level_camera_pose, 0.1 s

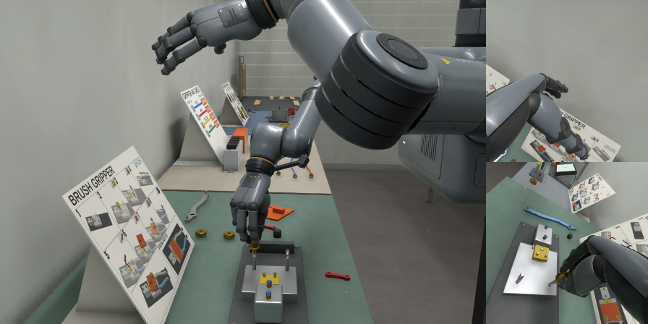R 26 398 967, 2 100 -2, -48 -1 -88, 6, tips 17 34 124, 24 57 125, 6 56 124, -14 43 56. L -90 5 853, -48 55 68, 80 -4 60, 96, tips 17 13 122, 29 -106 123, 6 -107 125, -18 -107 121. Base. Camera 505, 0 23 97, 100 0 0
R506599492502600498452499412006t500500500i500500500m500500500r500500500 L478501463452555568580496560096t500500500i500500500m500500500r500500500 B500500500

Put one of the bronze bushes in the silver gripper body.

R507600491501600498452498412000t501513496i499492497m500495497
